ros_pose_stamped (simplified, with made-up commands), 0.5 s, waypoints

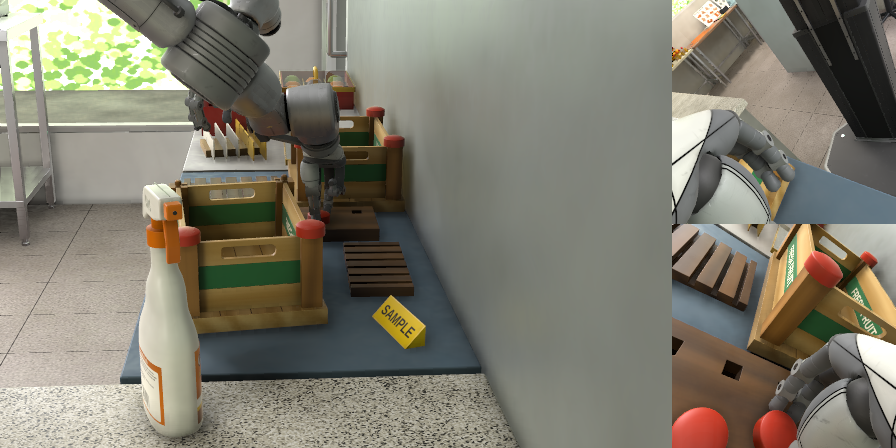R 611 43 840, 0 -1 -100, 46 89 -1, 34, tips 14 24 134, 26 74 136, 7 75 135, -11 43 71. L 448 148 992, 0 -1 -100, 71 70 0, 51, tips 13 -17 134, 25 -84 136, 7 -84 135, -11 -44 71. Base. Camera 229 -1400 1336, 26 91 -33, 96 -27 1
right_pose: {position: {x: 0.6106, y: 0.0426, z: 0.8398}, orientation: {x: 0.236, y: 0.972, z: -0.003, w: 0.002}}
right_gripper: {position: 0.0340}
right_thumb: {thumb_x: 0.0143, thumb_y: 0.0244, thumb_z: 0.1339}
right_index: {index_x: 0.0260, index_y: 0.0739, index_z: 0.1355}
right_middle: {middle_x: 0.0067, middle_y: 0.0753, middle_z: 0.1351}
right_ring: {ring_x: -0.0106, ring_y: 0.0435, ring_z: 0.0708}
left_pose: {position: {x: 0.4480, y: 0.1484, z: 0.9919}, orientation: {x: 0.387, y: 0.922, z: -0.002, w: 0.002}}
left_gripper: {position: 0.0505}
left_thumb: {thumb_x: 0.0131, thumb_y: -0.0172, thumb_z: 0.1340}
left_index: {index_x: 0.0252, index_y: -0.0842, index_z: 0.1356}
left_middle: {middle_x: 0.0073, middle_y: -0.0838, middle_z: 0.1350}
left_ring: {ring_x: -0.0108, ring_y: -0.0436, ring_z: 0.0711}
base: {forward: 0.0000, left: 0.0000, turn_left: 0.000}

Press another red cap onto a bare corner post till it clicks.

right_pose: {position: {x: 0.6098, y: 0.0416, z: 0.8671}, orientation: {x: 0.236, y: 0.972, z: -0.003, w: 0.002}}
right_gripper: {position: 0.0157}
right_thumb: {thumb_x: 0.0189, thumb_y: 0.0687, thumb_z: 0.1163}
right_index: {index_x: 0.0223, index_y: 0.0510, index_z: 0.1281}
right_middle: {middle_x: 0.0056, middle_y: 0.0536, middle_z: 0.1267}
right_ring: {ring_x: -0.0106, ring_y: 0.0435, ring_z: 0.0655}
left_pose: {position: {x: 0.4481, y: 0.1483, z: 0.9919}, orientation: {x: 0.387, y: 0.922, z: -0.002, w: 0.002}}
left_gripper: {position: 0.0510}
left_thumb: {thumb_x: 0.0133, thumb_y: -0.0178, thumb_z: 0.1338}
left_index: {index_x: 0.0252, index_y: -0.0843, index_z: 0.1355}
left_middle: {middle_x: 0.0072, middle_y: -0.0846, middle_z: 0.1347}
left_ring: {ring_x: -0.0113, ring_y: -0.0434, ring_z: 0.0705}
